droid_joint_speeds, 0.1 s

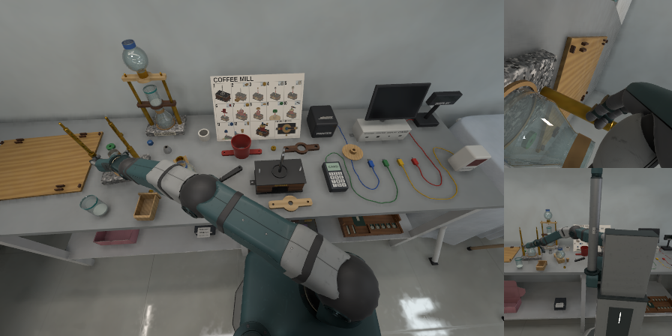R joints -64 78 42 -9 -75, 477 775 126, 83 37 -41, -41 91 -2, 89, tips 16 -5 124, 21 99 125, 4 99 126. Torso joints 629. Base. Head 4 56. Camera 11 178 789, 56 4 -83, 7 -100 0

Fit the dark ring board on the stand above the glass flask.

[-0.06, -0.48, 0.79, -0.32, -0.01, 0.07, 0.000, 0.000, 0.000, 0.000, 0.000, 0.000, 0.000, 0.000, 0.000, -0.001, 0.000, 0.000, 0.00, 0.00, 0.00]
